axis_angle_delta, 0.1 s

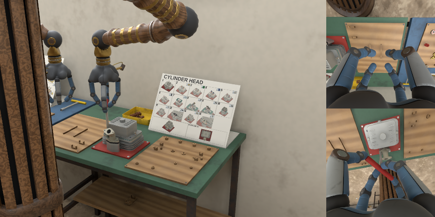R 396 253 218, 0 -1 -100, -60 -80 0, 103, tips 0 -61 178, 15 -1 178, 0 61 178, -13 0 178. L 309 525 189, 0 0 -100, -91 42 0, 46, tips 0 33 179, 33 0 179, 0 -33 179, -33 0 179. Base. Camera -441 -1088 807, 61 70 -36, 75 -66 0

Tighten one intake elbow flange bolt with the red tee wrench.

right position: 0.0 0.0 -0.2; rotation: 0.42 0.56 -0.72 0.5; gripper: 8.8; thumb: -0.1 2.9 -0.8; index: -3.5 0.1 -2.6; middle: 0.0 -4.1 -1.4; ring: 3.4 0.0 -2.7
left gripper: 4.6; thumb: 0.0 0.0 0.0; index: 0.1 0.0 0.0; middle: 0.0 0.0 0.0; ring: 0.0 0.0 0.0
base: 0.0 0.0 0.0
